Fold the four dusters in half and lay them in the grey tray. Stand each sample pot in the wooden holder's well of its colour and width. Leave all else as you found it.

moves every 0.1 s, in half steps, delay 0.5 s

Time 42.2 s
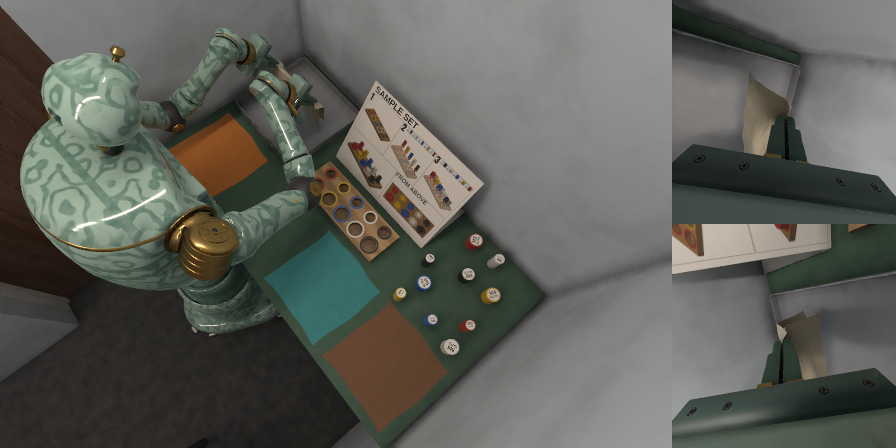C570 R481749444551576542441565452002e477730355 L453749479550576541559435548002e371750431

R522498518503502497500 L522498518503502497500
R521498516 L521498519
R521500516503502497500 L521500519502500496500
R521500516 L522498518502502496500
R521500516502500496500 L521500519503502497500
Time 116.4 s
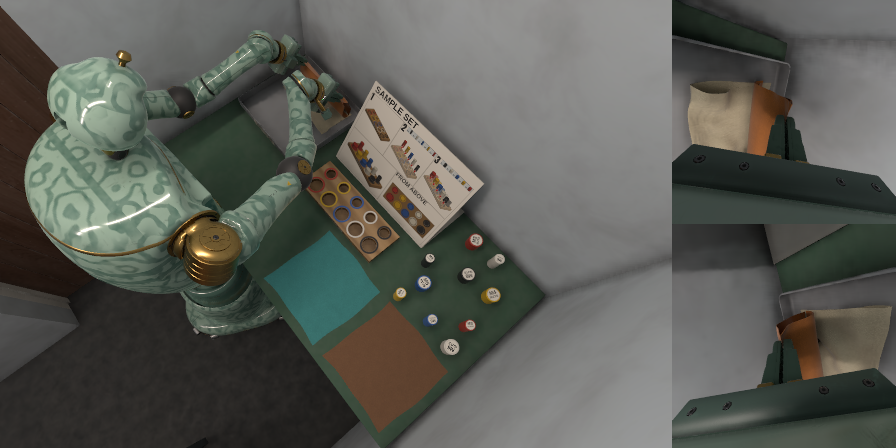C570 R499767459554574541441567456002e472722364 L471768494554573541559432544002e380743436

R484520487497502505500e502506493 L484520487497500505500
R484520487 L484518487498500504500
R484518487497500503500 L481520487498500504500
R481520487495500504500 L483520488497500503500
R484520487 L484520487497500503500
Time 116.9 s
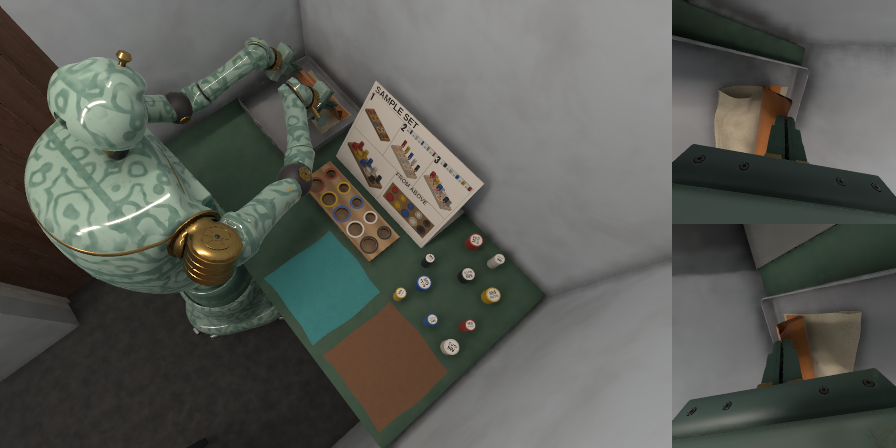C570 R494773455551577539439564454002e471726361 L467774491551577539561436546002e377746434

R484522487498500504500 L484520487498500504500
R484520487498500504500 L485520489498500504500
R485518489498500504500 L485520489498500504500
R487518490497500503500 L487518490497500503500
R490516491 L488514492497500503500
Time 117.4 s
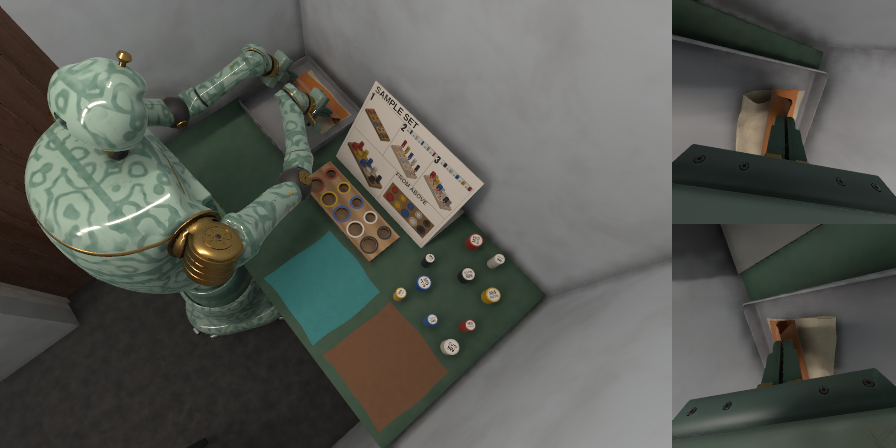C570 R490779452549579536437561452002e471728360 L462779487549579537563439547002e374749432

R492512494498500501500 L489512493
R493508495 L493510495
R495506497498500501500 L496506495500500503500
R497502497 L497502497
L499500498500500500500
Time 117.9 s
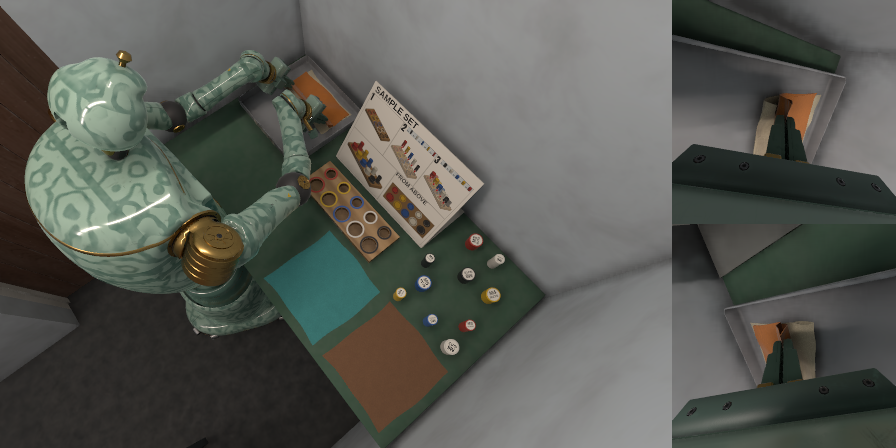C570 R487784450547581535435558451002e470731358 L459784485547581535565442549002e371751430

L500498500
R499500498
hold
hold
hold
